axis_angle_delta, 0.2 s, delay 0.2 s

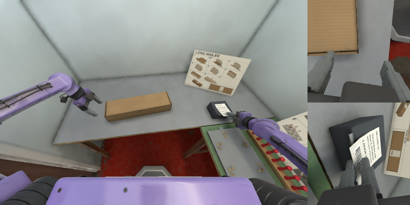R 466 -499 100, 74 6 -67, 67 6 74, 13. L 466 334 182, 0 -31 -95, -100 1 -1, 80. Base. Head 0 53. Camera 124 0 686, 61 0 -80, 0 -100 0

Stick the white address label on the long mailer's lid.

right position: 0.0 0.0 0.0; rotation: 1.00 0.00 0.00 0.5; gripper: 0.0
left position: 0.0 0.0 0.0
base: 0.0 0.0 0.0
